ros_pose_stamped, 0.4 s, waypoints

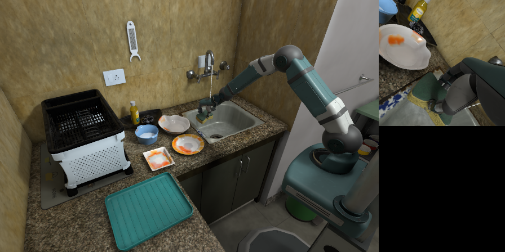R 731 8 105, 16 -7 -98, 98 9 15, 34, tips 15 20 125, 22 70 126, 4 69 126. Base. Camera -20 775 762, 62 -54 -57, -65 -76 1
pose: {position: {x: 0.7310, y: 0.0080, z: 0.1053}, orientation: {x: 0.674, y: 0.734, z: 0.027, w: 0.084}}
gripper: {position: 0.0342}
thumb: {thumb_x: 0.0146, thumb_y: 0.0199, thumb_z: 0.1251}
index: {index_x: 0.0215, index_y: 0.0696, index_z: 0.1264}
middle: {middle_x: 0.0038, middle_y: 0.0686, middle_z: 0.1260}
base: {forward: 0.0000, left: 0.0000, turn_left: 0.000}

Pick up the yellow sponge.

pose: {position: {x: 0.6760, y: 0.1632, z: 0.1125}, orientation: {x: 0.611, y: 0.792, z: 0.007, w: 0.015}}
gripper: {position: 0.0187}
thumb: {thumb_x: 0.0148, thumb_y: 0.0277, thumb_z: 0.1239}
index: {index_x: 0.0213, index_y: 0.0643, index_z: 0.1247}
middle: {middle_x: 0.0038, middle_y: 0.0651, middle_z: 0.1249}
